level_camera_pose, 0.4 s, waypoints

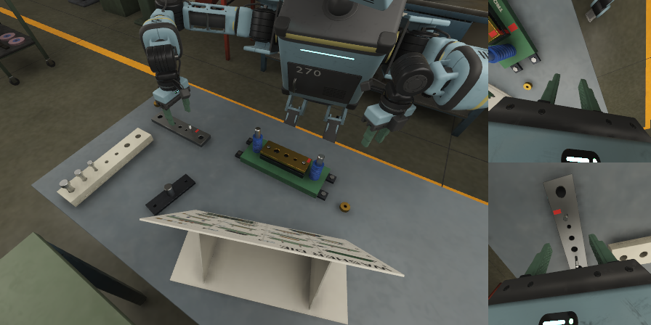R -237 572 654, 1 100 0, -55 0 -84, 72. L 357 519 476, 0 100 0, 94 0 34, 37. Base. Camera 650, -1 79 61, 100 2 0
R441643414501600500445500416072 L589630369500600500594500534037 B500500500

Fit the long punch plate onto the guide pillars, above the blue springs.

R437650415500600500445500416072
